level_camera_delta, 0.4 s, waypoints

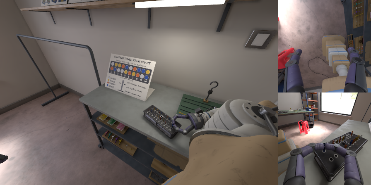R 168 443 322, -97 22 -7, -8 0 100, 0, tips 0 -9 129, 0 8 130. L -393 276 52, 0 100 0, 71 0 71, 126, tips 0 75 146, 0 -74 147. Base. Head -45 36. Camera 1334, 0 59 81, 100 0 0

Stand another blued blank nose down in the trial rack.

R500510501500500500499t500503498i500493496 L500500500
